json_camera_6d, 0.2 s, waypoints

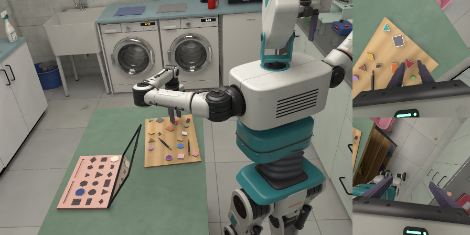R 551 -344 1476, 8 83 55, 92 -27 27, 128. L -3 0 1679, 9 83 55, 60 -48 63, 44. Base. Camera 963, -8 -83 -55
{"right": {"position": [0.551, -0.344, 1.476], "rotation": [-0.371, -0.486, 0.791, 0.925, -0.269, 0.269], "gripper": 0.128}, "left": {"position": [-0.003, 0.000, 1.679], "rotation": [-0.792, -0.278, 0.544, 0.605, -0.481, 0.635], "gripper": 0.044}, "base": [0.000, 0.000, 0.000]}

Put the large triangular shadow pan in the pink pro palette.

{"right": {"position": [0.551, -0.344, 1.476], "rotation": [-0.371, -0.487, 0.791, 0.925, -0.269, 0.269], "gripper": 0.128}, "left": {"position": [0.000, 0.009, 1.683], "rotation": [-0.793, -0.285, 0.538, 0.604, -0.482, 0.635], "gripper": 0.044}, "base": [0.000, 0.000, 0.000]}
